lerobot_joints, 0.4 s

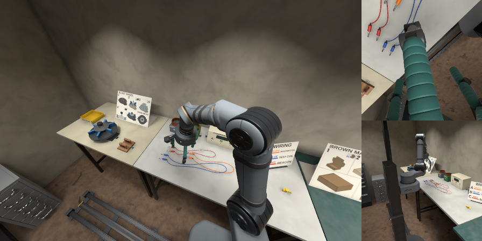R joints -15 -43 13 107 -19 62 50, 405 341 271, 10 10 -99, -11 -99 -11, 115. Torso joints 858. Base. Camera 19 200 842, 71 29 -64, 37 -93 0
{"j1.pos": -15.2, "j2.pos": -43.5, "j3.pos": 12.6, "j4.pos": 107.0, "j5.pos": -19.0, "j6.pos": 61.6, "j7.pos": 49.8, "grip.pos": 90, "t1.pos": 858.4, "forward.pos": 0.0, "left.pos": 0.0, "turn_left.pos": 0.0}

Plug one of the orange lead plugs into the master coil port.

{"j1.pos": -11.7, "j2.pos": -43.8, "j3.pos": 12.4, "j4.pos": 115.4, "j5.pos": -14.8, "j6.pos": 35.9, "j7.pos": 65.2, "grip.pos": 44, "t1.pos": 858.4, "forward.pos": 0.0, "left.pos": 0.0, "turn_left.pos": 0.0}
